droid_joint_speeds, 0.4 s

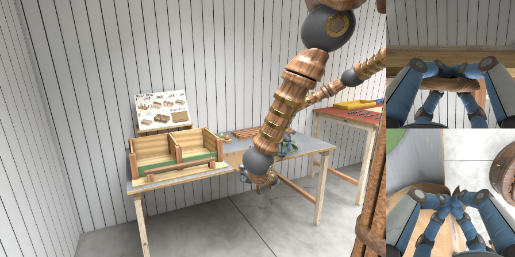R joints 28 66 -117 69 74 -58 -82, 704 -148 39, 0 0 -100, -70 72 0, 2, tips 0 -12 173, 10 0 172, 1 9 172, -9 -2 171. L joints 63 25 -123 69 -73 -44 74, 691 136 -10, 95 -2 -31, -20 71 -68, 10, tips 0 16 172, 11 3 170, 0 -13 171, -10 0 169. Torso joints 530. Base. Camera -408 789 683, 92 -27 -30, -31 -95 -7

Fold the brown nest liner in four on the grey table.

[0.00, 0.00, 0.00, 0.00, 0.00, 0.00, 0.00, 1.00, 0.000, 0.000, 0.000, 0.000, 0.000, 0.000, 0.000, 0.000, 0.000, 0.000, 0.000, 0.000, 0.06, 0.02, -0.08, 0.04, 0.02, -0.02, -0.01, 0.86, 0.000, 0.018, 0.011, 0.027, 0.000, 0.015, 0.000, -0.028, 0.015, -0.027, 0.000, 0.015, 0.000, 0.000, 0.000, 0.000]
